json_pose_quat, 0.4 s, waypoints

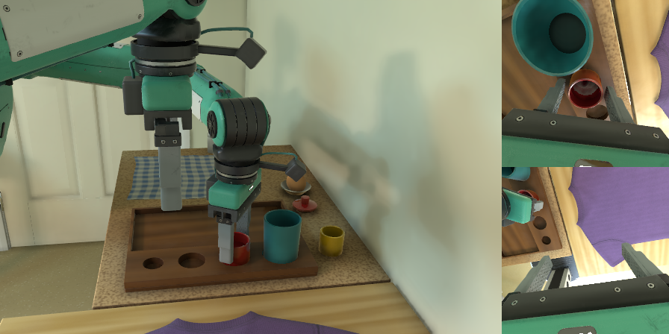R 457 -355 239, 0 0 -100, 0 -100 0, 110. L 556 -207 45, -1 0 -100, -49 -87 0, 62. Base. Camera 456 -858 462, 17 90 -39, 98 -17 3
{"right": {"position": [0.457, -0.355, 0.239], "rotation": [0.001, -1.000, 0.000, 0.001], "gripper": 0.110}, "left": {"position": [0.556, -0.207, 0.045], "rotation": [0.001, 0.967, -0.255, -0.004], "gripper": 0.062}, "base": [0.000, 0.000, 0.000]}

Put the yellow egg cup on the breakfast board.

{"right": {"position": [0.487, -0.335, 0.223], "rotation": [0.000, -1.000, 0.000, 0.000], "gripper": 0.102}, "left": {"position": [0.558, -0.186, 0.115], "rotation": [0.000, 0.967, -0.255, -0.007]}}
